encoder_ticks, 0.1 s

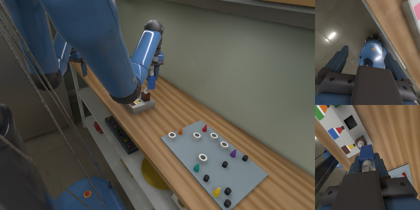R joints -37 26 93 0 -113 -34, 486 93 186, 8 6 -100, 94 -33 6, 35. L joints 58 -12 127 0 -113 -17, 227 449 116, 2 4 -100, 66 -75 -1, 94. Torso joints 784. Base. Camera 14 -504 555, 55 61 -57, 79 -61 10
1624,2342,3106,2048,761,1664,35,2708,1916,3495,2049,762,1856,94,784,0,0,2048

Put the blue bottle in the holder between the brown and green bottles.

1570,2414,2987,2044,774,1648,30,2709,1916,3495,2050,761,1855,94,784,0,0,2048
